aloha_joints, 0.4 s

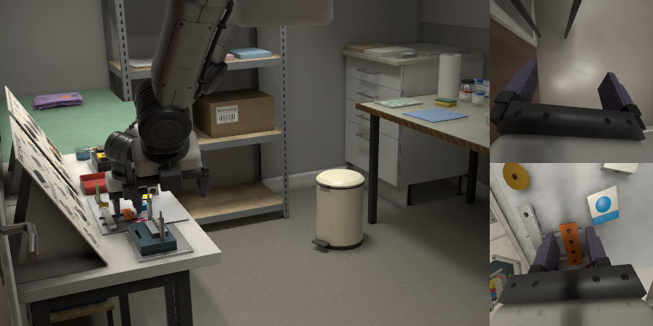R joints 30 22 -77 77 23 -77 -52, 410 -146 31, 12 -25 -96, -90 -43 0, 42. L joints 15 101 -80 128 -63 15 -87, 181 394 274, 12 -54 -83, -96 -29 5, 94. Torso joints 775. Base. Camera -18 1306 601, 8 -95 -30, -100 -7 -4
[0.270, 1.764, -1.395, 2.234, -1.092, 0.264, -1.518, 1.00, 0.518, 0.376, -1.341, 1.336, 0.407, -1.345, -0.913, 0.45, 0.775, 0.000, 0.000, 0.000]

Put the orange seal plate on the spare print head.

[0.270, 1.764, -1.395, 2.234, -1.092, 0.264, -1.519, 1.00, 0.518, 0.376, -1.341, 1.336, 0.407, -1.345, -0.913, 0.00, 0.775, 0.000, 0.000, 0.000]
